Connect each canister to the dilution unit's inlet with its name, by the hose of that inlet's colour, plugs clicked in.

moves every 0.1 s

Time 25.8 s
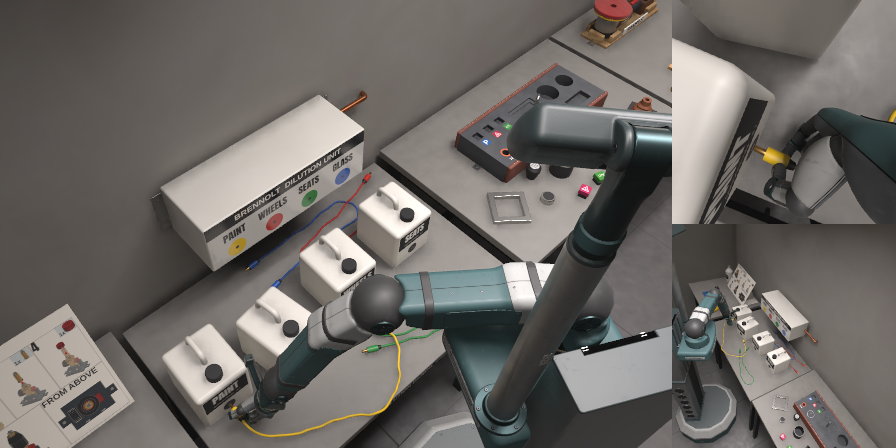C552 R442859383419554476547583528004t520534606i519559608m506545562e518732387

hold
R501501501
R503502502
R503503503
R500502504500501500500
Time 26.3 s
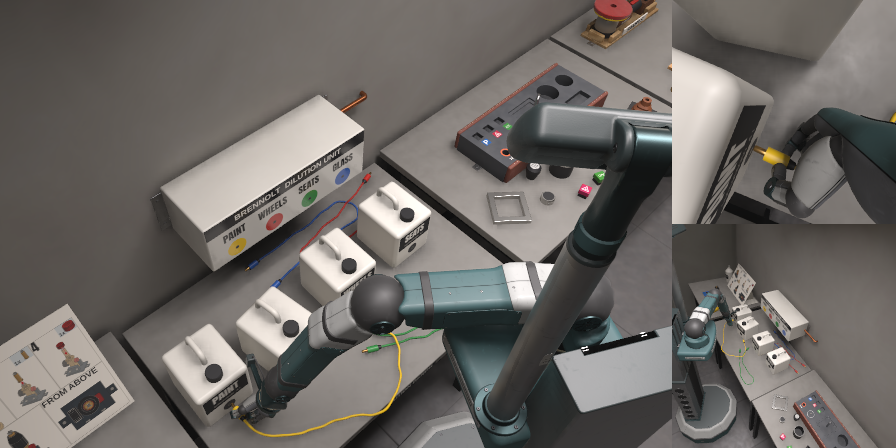C552 R443860384419554476547583528004t520534606i519559608m506545563e518732387

R498501504
R497500504500501500500
R496499504t501511495i502488494
R500500500500500500500t502513493i502486492
Rt503514493i503485492
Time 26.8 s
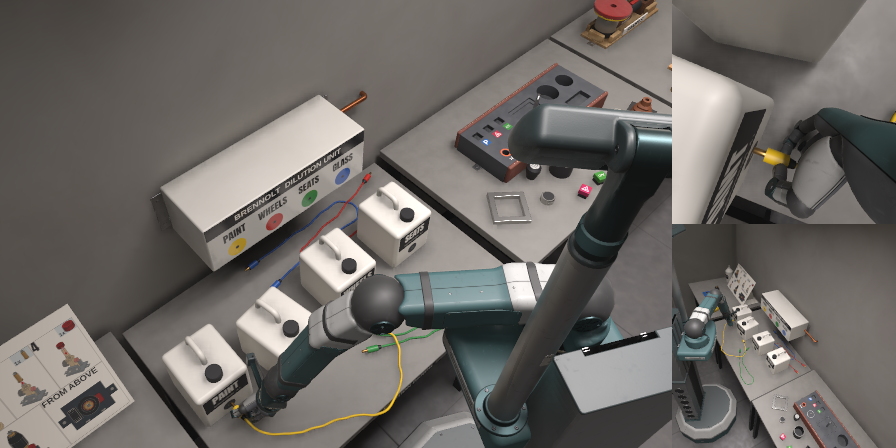C552 R443860385419554477548583528003t519534606i522559608m506545563e518733388

Rt502516492i500483491
R499499500i501484491
Ri503485492
hold
Rt503517490i504483490
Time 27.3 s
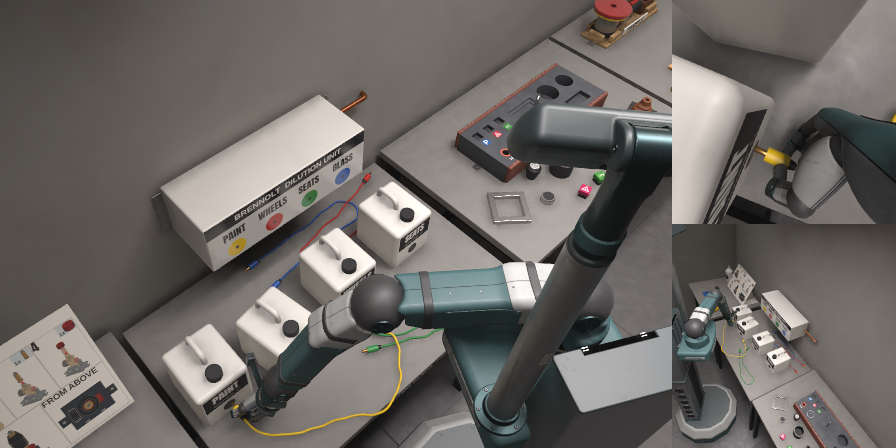C552 R443860385419554477548583528003t519534606i518559608m506545563e518733388

R500499499t503519489i504481488
R501499498t503522487i505479486
R501500498i505480487
R501500498t502518490i504483490m500500499
Rt502514493i503487493m500501498
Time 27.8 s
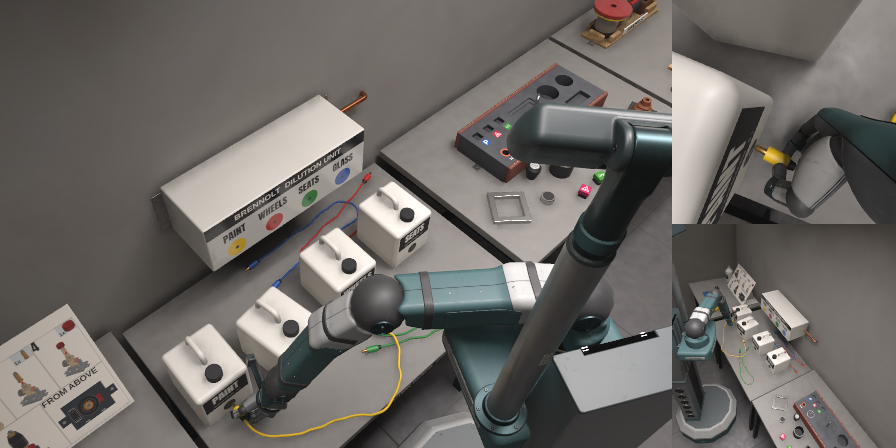C552 R443860384419554477548583528003t520534606i518559608m506545562e518732387

Rt501510495i502490495
Rm501500500
Rm500499501
R499500499
R497500497500499500500
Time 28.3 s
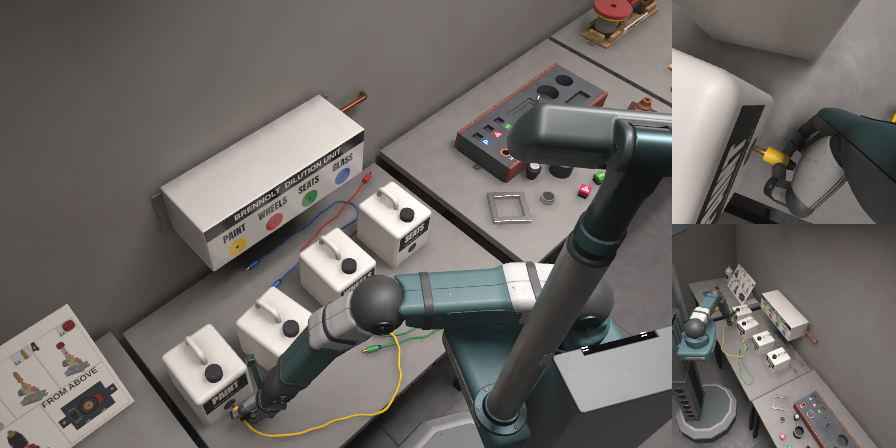C552 R442860384419554477548583528003t520534606i518559608m506545562e518732387

R496501497
R497501500
R497500503
R496499504500501500500
R496499504
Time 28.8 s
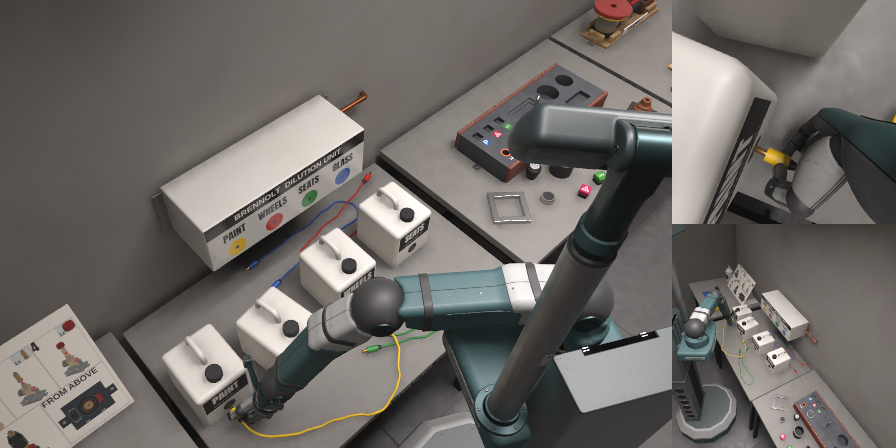C552 R441860384419554477548583528003t519534605i518559608m506545562e518734387

R500500500500500500500t502512494i503486492m500500501
R500499499t502514493i503485491
hold
Ri503485491
hold
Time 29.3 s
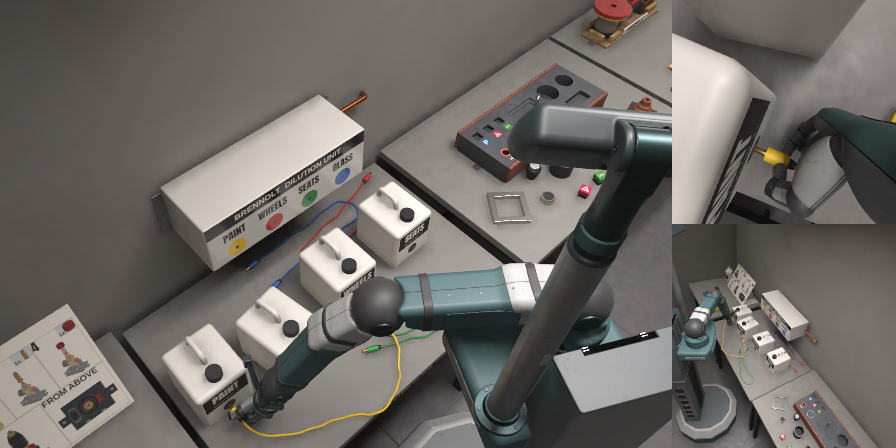C552 R441860384419554476548583528003t519534606i519559608m506545563e518734387

hold
R500499499500500501500t502515492i503484490
R502499497t502517491i504482489
hold
Rt501513494i503486492m500500499
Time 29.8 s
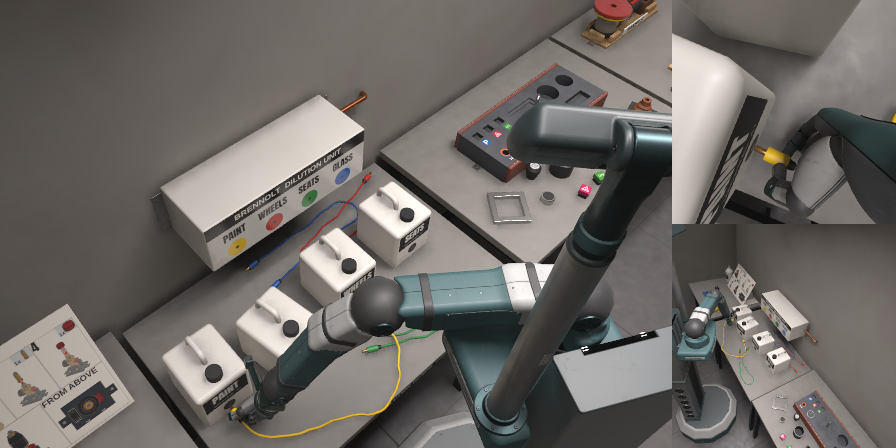C552 R442860383419553476547584528003t520534606i518559608m506545563e518733387

Rt501510496i502490495
hold
Ri502489494
R501499501
R502498502
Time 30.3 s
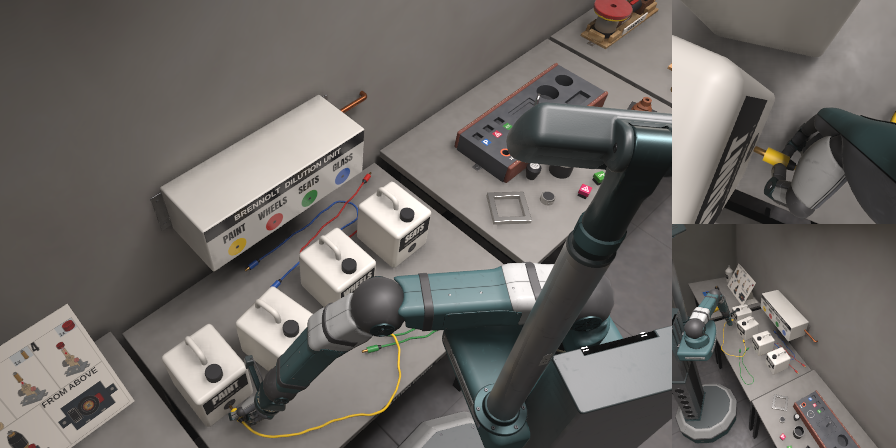C552 R442860383419553476547584528003t520534606i518559608m506545562e518733387

R501498503
R498499504500501500500
R496500504
R497500504500501500500
R501499500500500500500t501513494i503486492m500500501
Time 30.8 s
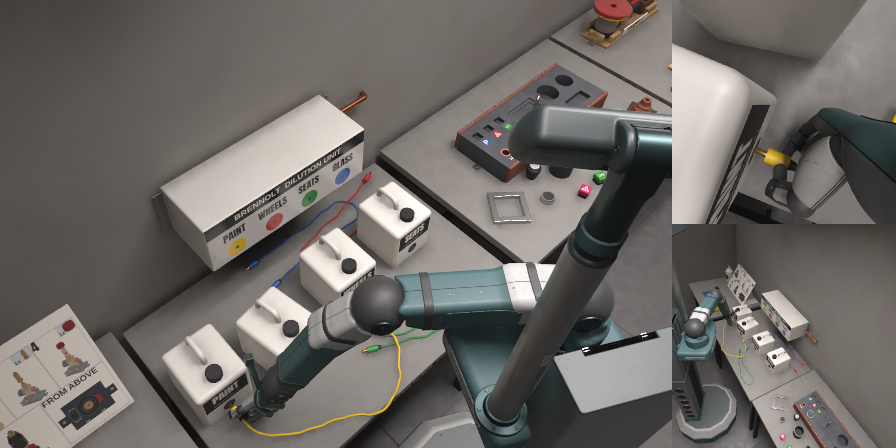C552 R442860384419554477547584528003t519534606i518559608m506545562e518733387

Rt502513493
hold
R500500499
hold
hold
R501500499t501514493i503485491
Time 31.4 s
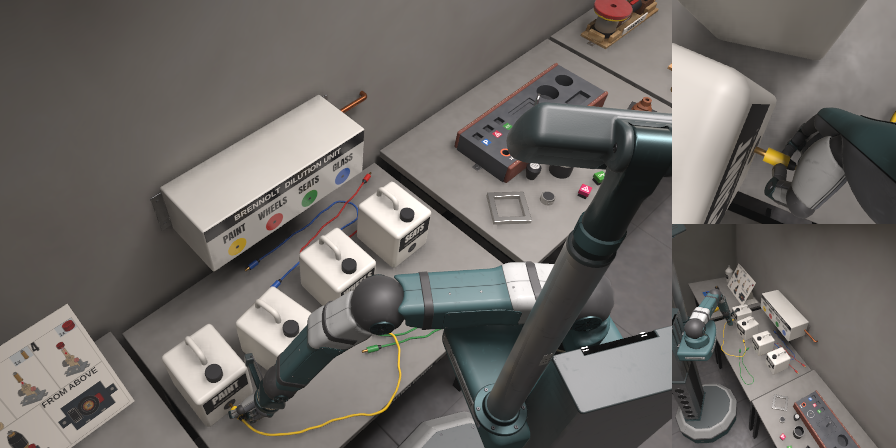C552 R442860384419554477547584528003t519534606i518559608m506545563e518733387

R502500497t502517491i504483489
R502500497
Rt501512494i502487492m500500499
Rt500510496i502489494
hold
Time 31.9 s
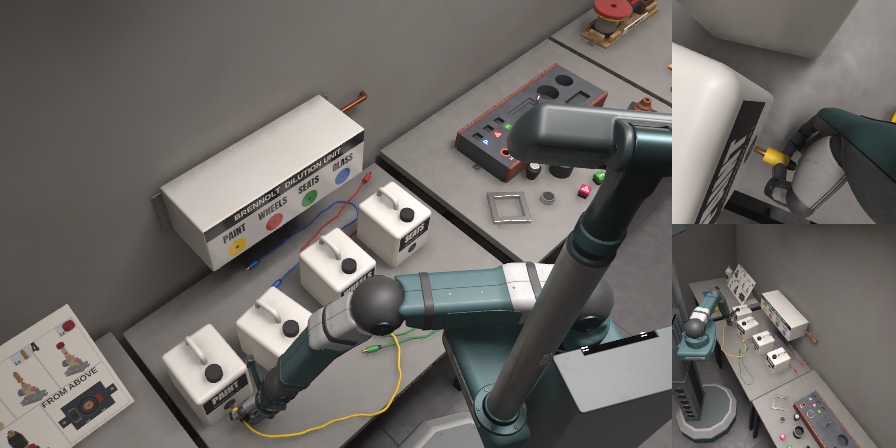C552 R442860383419554476547584528003t519534606i518559608m506545562e518732387

hold
R499499500
R497498500
R497498501
R497499503
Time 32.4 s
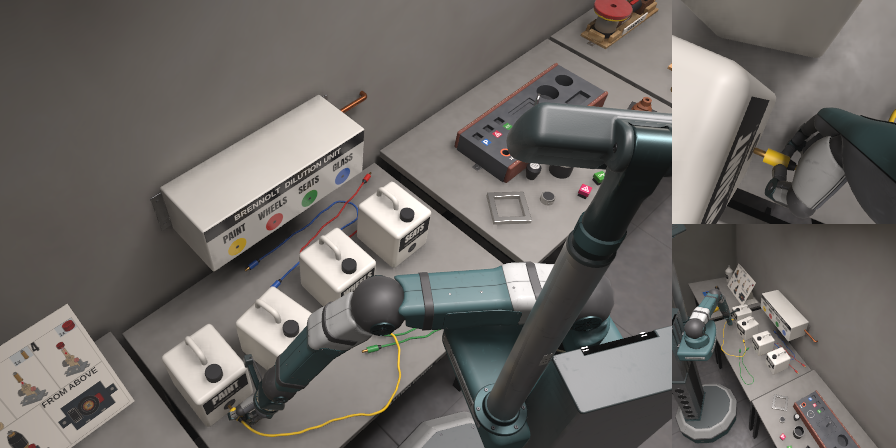C552 R441859383419554476547584528004t519533606i518559608m506545562e518732387

R497500504
R496500504500501500500t502511494i503488493m500500501
Rt503514493i503486491
R500499500500500500500t504517491i503483489
R500499499
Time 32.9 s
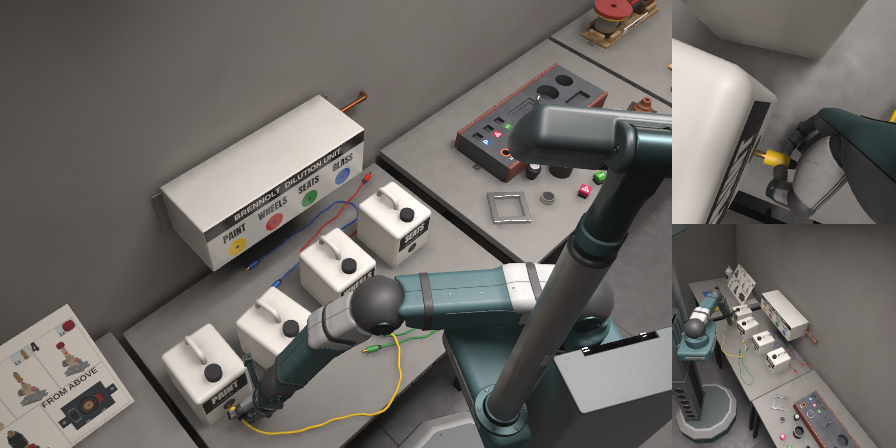C552 R441859384419554477548583528003t518534606i520559608m506545563e518733387

hold
hold
hold
hold
R502499497t502513493i502487492m500500499
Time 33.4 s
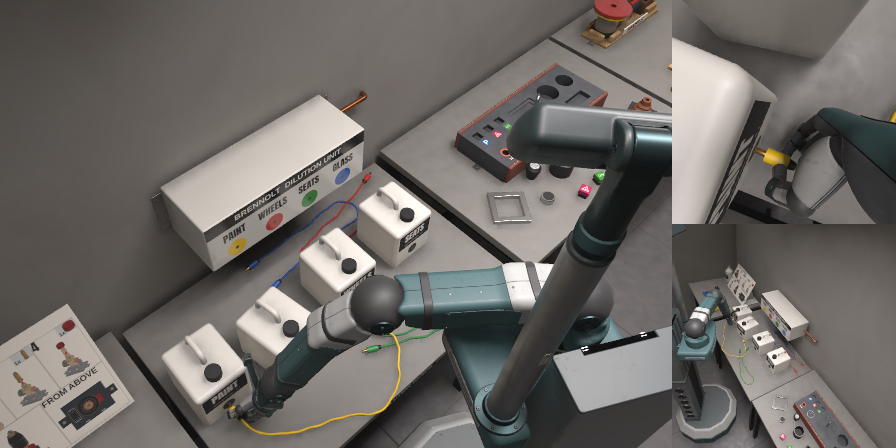C552 R441859384419554477548583528003t519534606i519559608m506545563e518733387

R504499495500499500500t502510495i502489494
hold
hold
hold
R500500500
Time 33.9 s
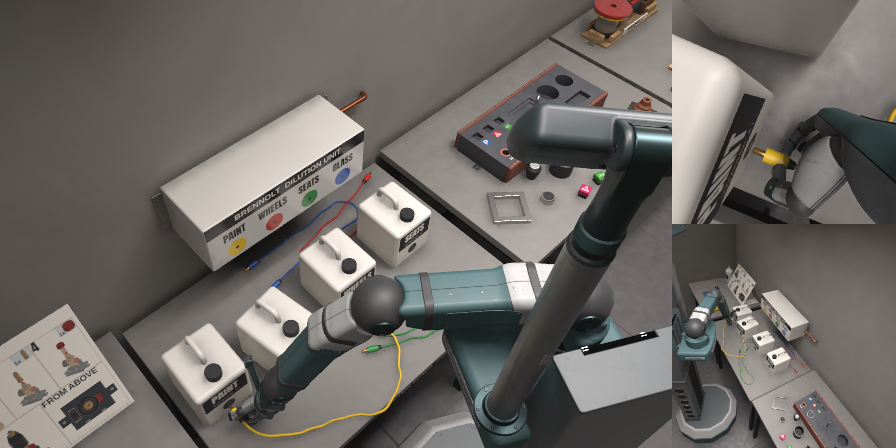C552 R442859383419554476547583528004t520533606i520559608m506545562e518732387

R500502502
R500503504500501500500
R499502504
R497500504500501500500
R497500504
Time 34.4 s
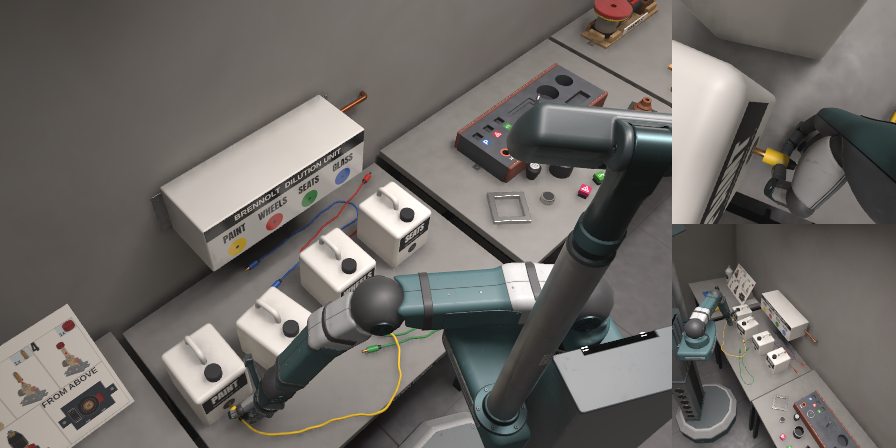C552 R441860384419554477548583528004t519533606i520559608m506545562e518734387

R496500504500501500500t502512495i501488494m500500501
R500500500500500500500t502514493i501486492
R500499499t503515492i501485491
hold
hold
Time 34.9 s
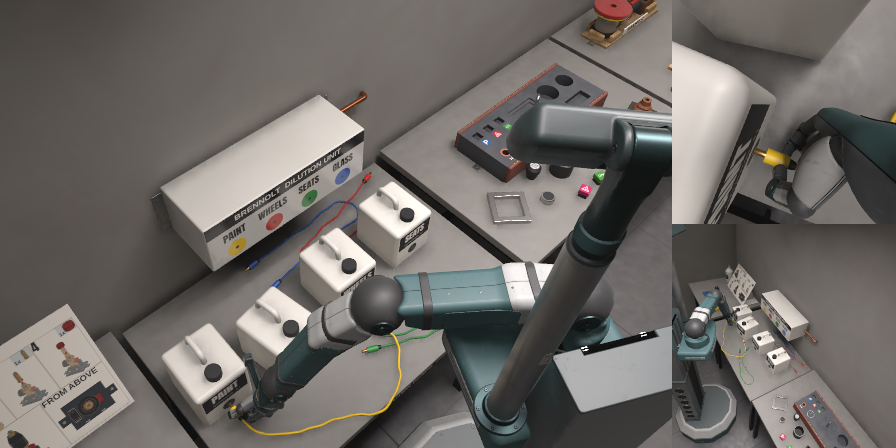C552 R441860385419554477548583528003t518533606i519558608m506545563e518734387

Ri503486492
hold
R501500499t504517491i504484491
R502500497t504519489i504482489
R503500496t504521487i505481487
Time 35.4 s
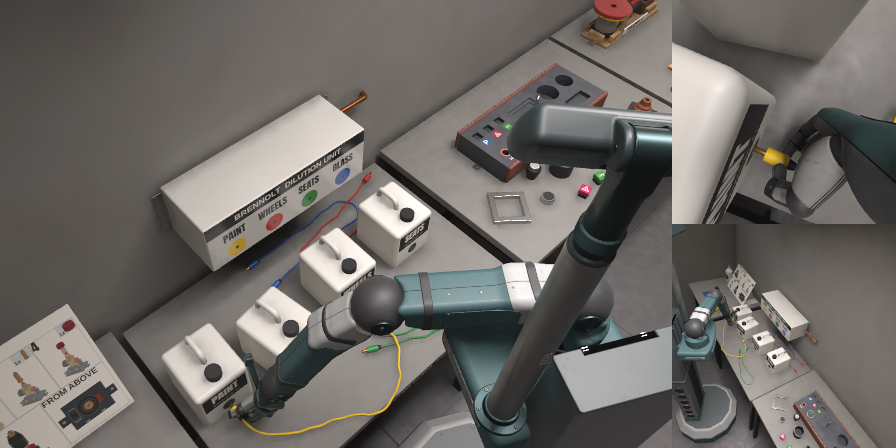C552 R442860384419554477548583528003t520534606i518558608m506545563e518733387

Rt502517491i504483490m500500499
Rt501513494i503487493m500501498
R501500499t500509496i502490495m500501499
hold
Ri501489494m500499501
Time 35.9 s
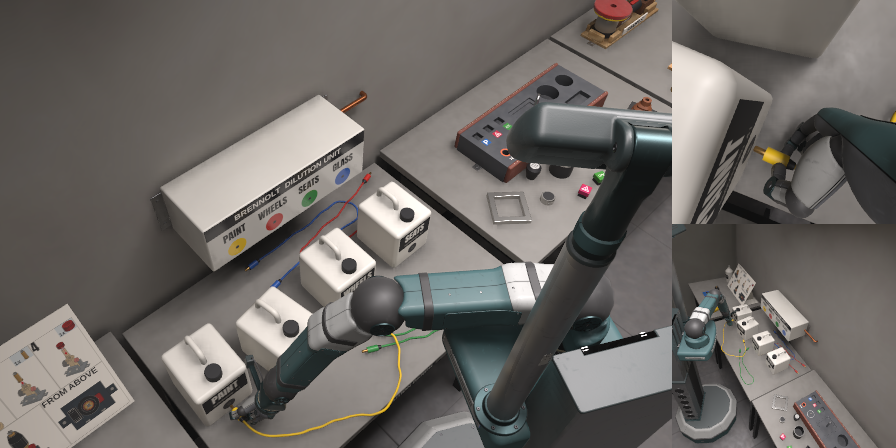C552 R442860383419554477548583528004t520534606i519559608m506546561e518733387

hold
hold
hold
hold
R499499500
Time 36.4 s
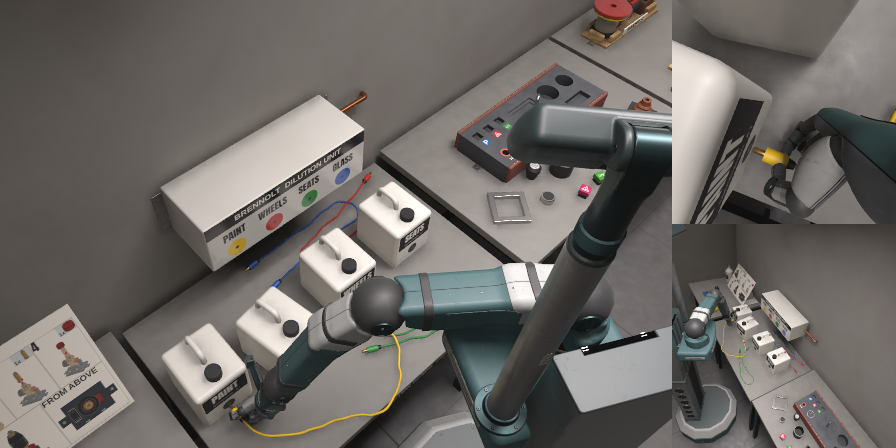C552 R442860383419554477548583528003t520533606i520559609m506545562e518733387

R499497501
R498497502
R497498503
R497500503
R497500504500501500500
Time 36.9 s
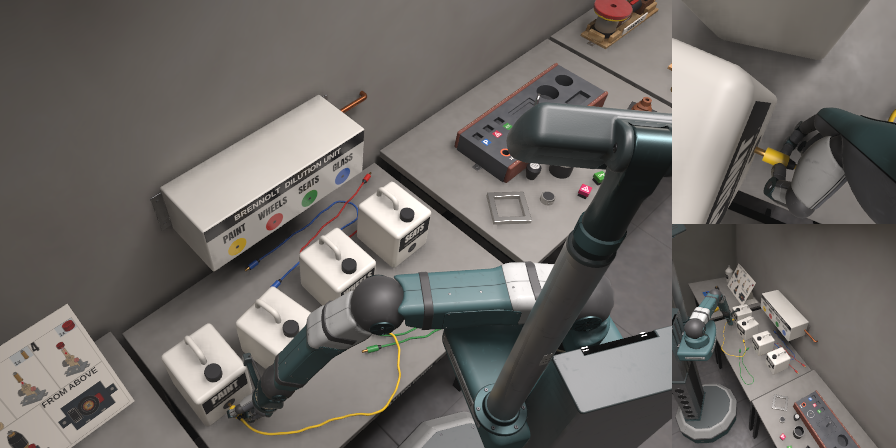C552 R441859384419554477548583528003t520533606i520559609m506545562e518733387

R497499503
hold
Rt502512494i501487492
Rt502515493i501485490
R498499501500500501500t502517491i500482488
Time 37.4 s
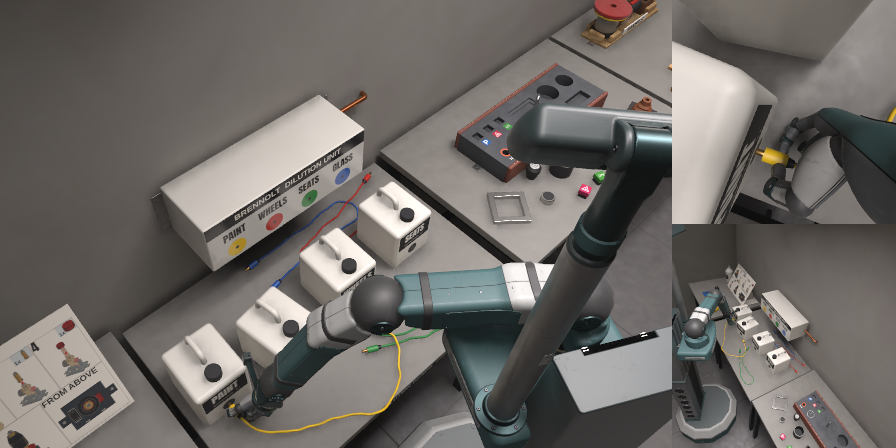C552 R440860385419554477548583527003t520534606i522558608m506545562e518733388

Rt502519489i499481486
Rt503521488i502480486
R501501499499502501500t503522487
R502503497498504503500
R503503496498504504500
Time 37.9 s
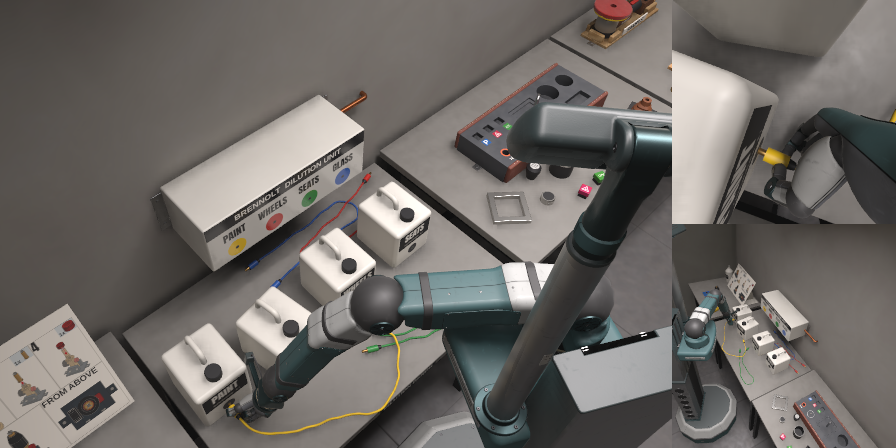C552 R440859385416550479545586524003t520534606i519558607m506545562e518733388

hold
R494502509500503500500
R476503528500506499500
R471502533500506500500
R480501522t504521488i504480487
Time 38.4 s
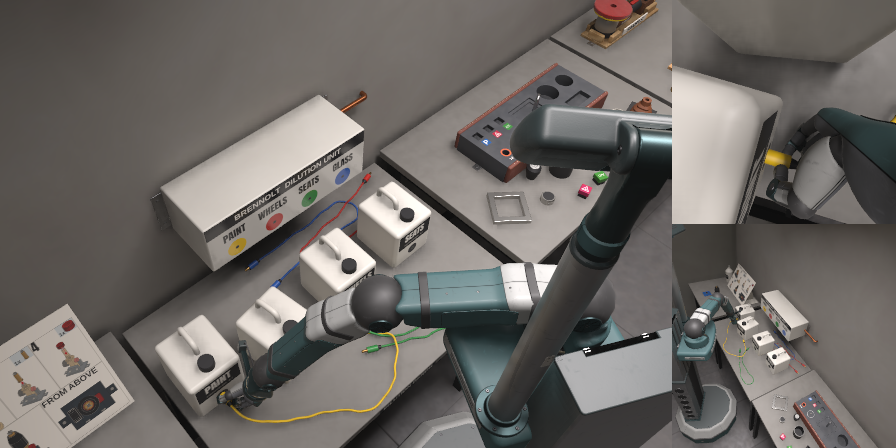C552 R432860394414549485546586521003t517534605i519558607m506545562e518739392

R493501506500501500500
hold
hold
R501501499t503518490i503483490m500501499
R501501498t502514493i502486493
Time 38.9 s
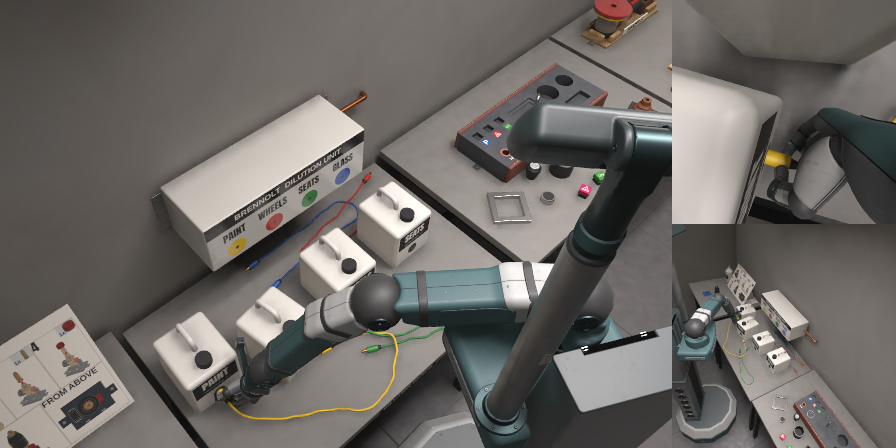C552 R432860395414549485546586520003t517534606i519558607m506545562e518740393

Rt503516491i503484491
Rt503519489i503482488m500500501
R501501498t502521487i502480486
Rt503522487i504479486
R500500500
hold
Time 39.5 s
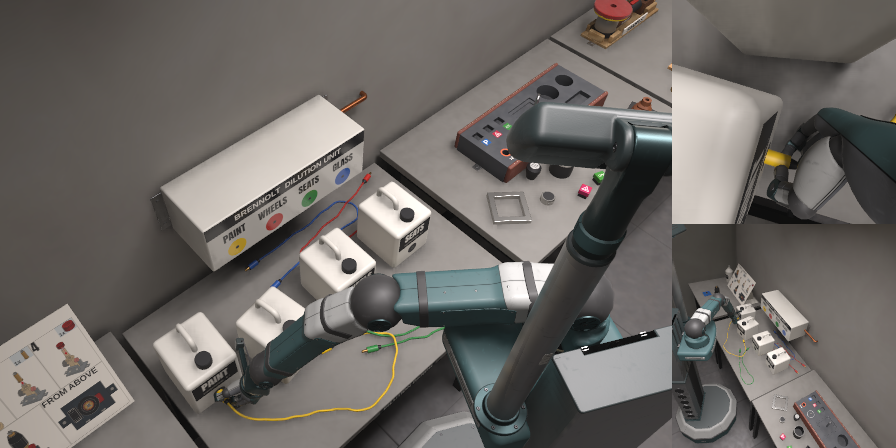C552 R431860395414549485546586520003t517534606i519558607m506546562e518740392

hold
hold
hold
R501500499t502513493i502487493
R502501499t500501500i500498500
Rt500498500i500501500
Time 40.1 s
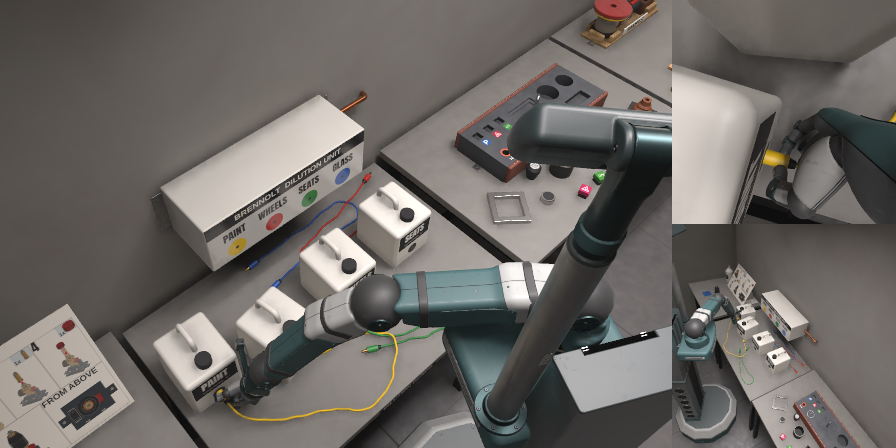C552 R432860394414549485546586520005t518533607i520559609m506546562e518740392

Rt499496500i498503500
R501501499t499491499i499510499m500499502
R501500499500500500500t498490500i498512499m500499506
Rt499494500i497507499
Rt500499500i498502500m500500506
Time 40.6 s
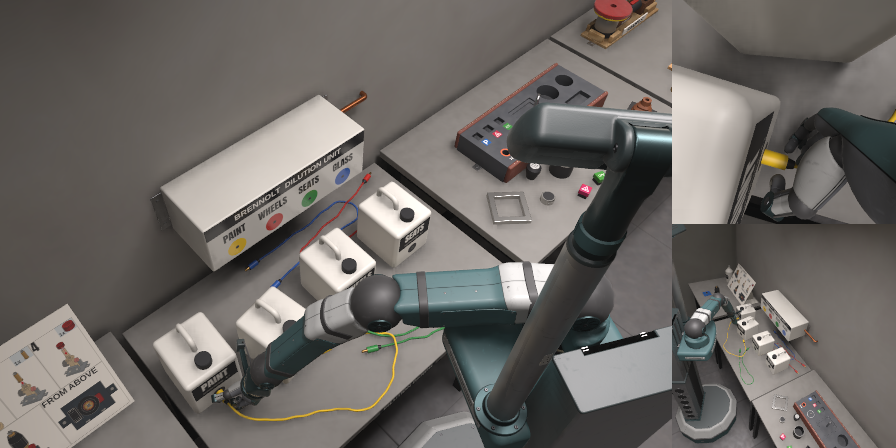C552 R432860394414549485546586520020t516522606i517570607m506545568e518740392

Rt501502500m500500505
Rm500499505
Rm500499505
Rm500499505
hold
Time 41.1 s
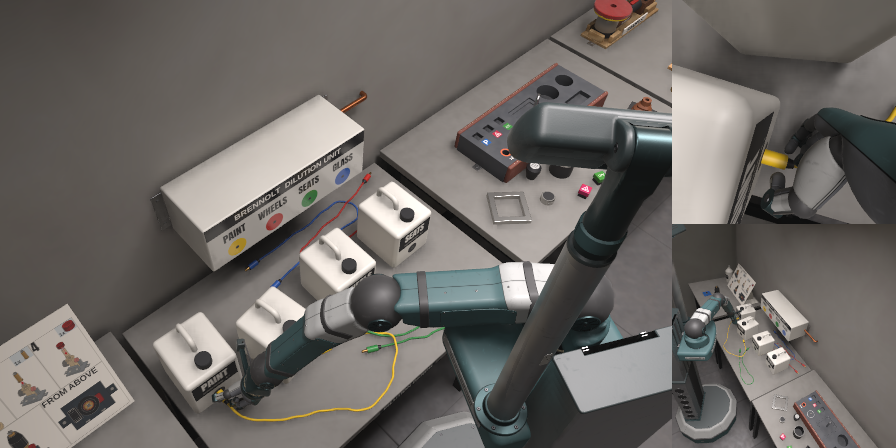C552 R432860394414549485546586520017t517525606i517570608m507542574e518740392

Rm500501503
R501499501
R505496501m499502502
R511489502
R520481504m500501500
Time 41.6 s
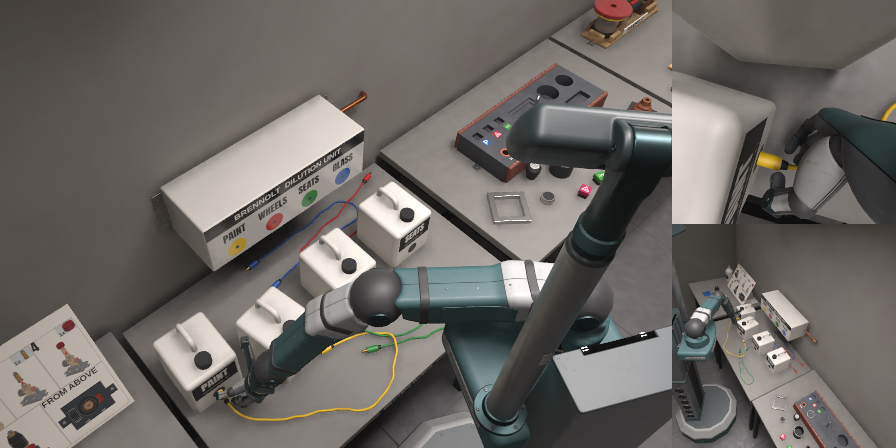C552 R436856395414549485546586520017t517525606i517570608m506544576e518735392

R521480504500501500500m500500498
R512489502
hold
hold
hold
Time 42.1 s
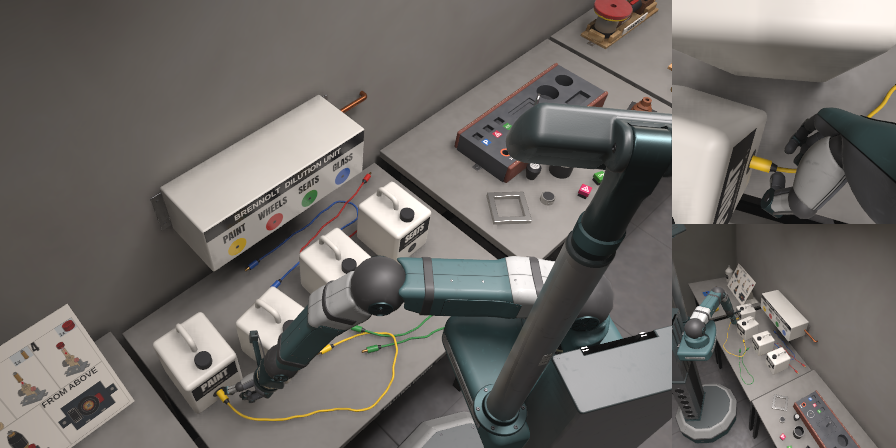C552 R440852395414549486546586520017t517525606i517570608m506544574e518727393

hold
hold
R500500501
hold
hold
hold
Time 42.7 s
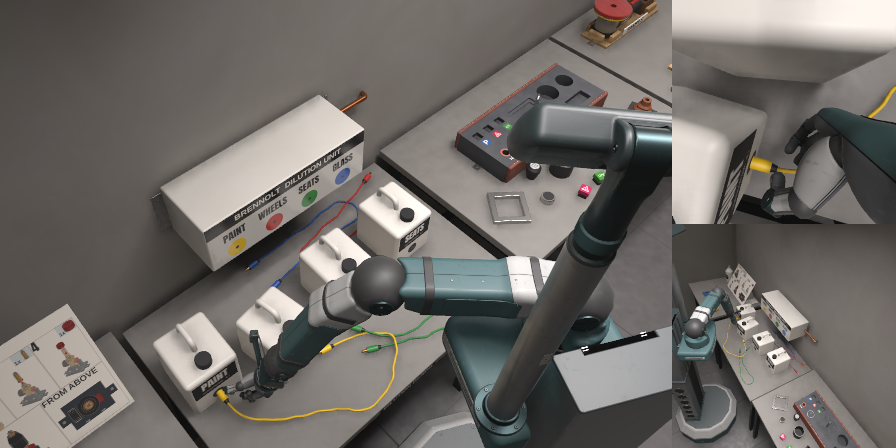C552 R440852396414549486546586520017t517525606i517570608m506544574e518727393

R510489495501497501500
R519479489503493502500
R522475484504488503500
R521477480505486504500
R521480482506484504500
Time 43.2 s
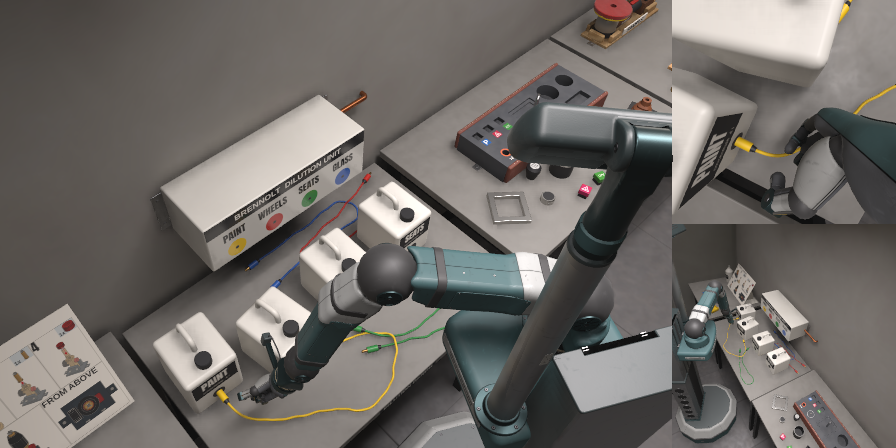C552 R450842388416546473537587534017t517525606i517570608m506544574e520714390

R524483488507484504500
R530486497508485505500
R536489507509487506500
R539492517509489505500
R541495525510491505500
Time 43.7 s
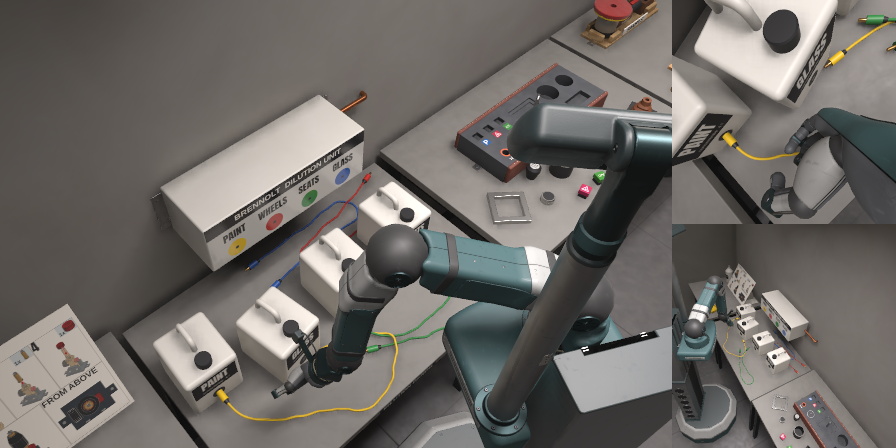C552 R466835389420545460520582553017t517525606i517570608m506544574e524703392

R540499530511492505500
R538502532512492505500
R535504530513492504500
R530506528513491504500
R525509525514491504500
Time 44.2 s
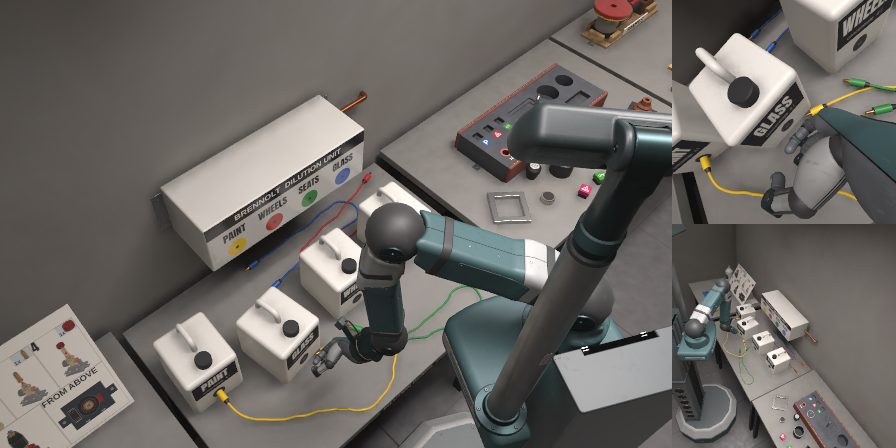C552 R488837406423548458501567575017t517525606i517570608m506544574e524706405

R520510522514491503500
R516512520514491502500
R514514519515491502500
R513516519515491501500
R512517520515492500500
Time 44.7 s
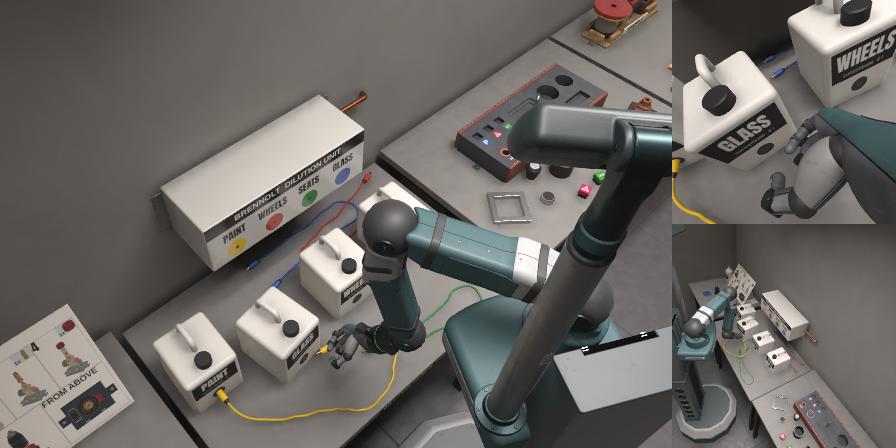C552 R496845417429558459485543589017t517525606i517570608m506544574e523717416

R511517520515492500500
R511517520516492500500
R512515520516492499500
R512514519515493498500
R511513518515493498500
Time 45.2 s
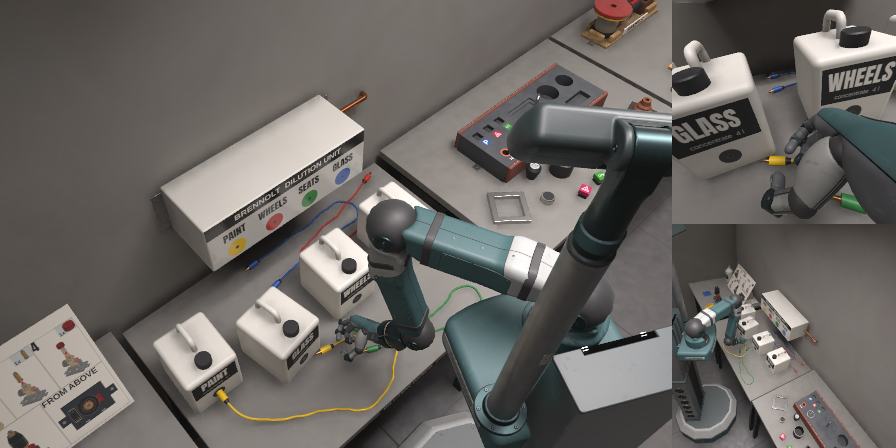C552 R502854427436570468471517594017t517525606i517570608m506544574e526729426

R508514517515493498500
R501516515513493498500
R495517513510495498500
R495511508505497499500
hold
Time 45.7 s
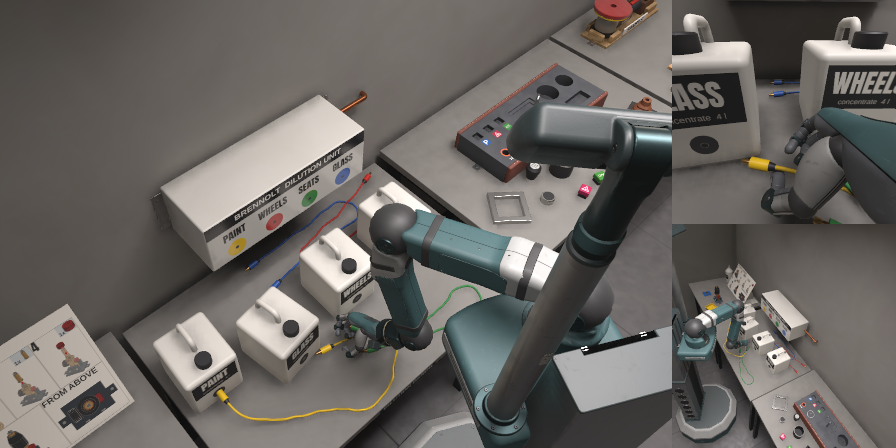C552 R502861434441577475463501593017t517525606i517570608m506544574e528737431

R500500501
R500500500500500500500
R498501500t500504500i500495500
R488507500500498500500t500505498i501495498m500500499
R479513500500497500500t500503500i500496500m500499500
